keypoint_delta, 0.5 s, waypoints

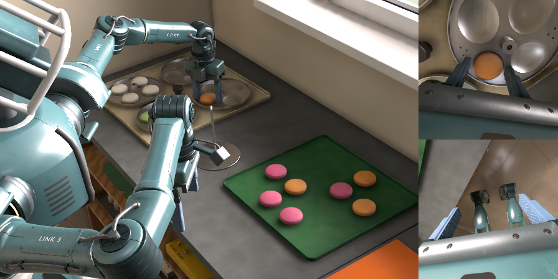R -118 830 1025, 0 100 0, -19 0 -98, 110. L -95 1038 1791, 1 100 0, 87 -1 -50, 64. Base. Camera 1824, -5 55 83, 100 9 0

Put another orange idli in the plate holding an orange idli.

L505472488495500502504500500 B500500500
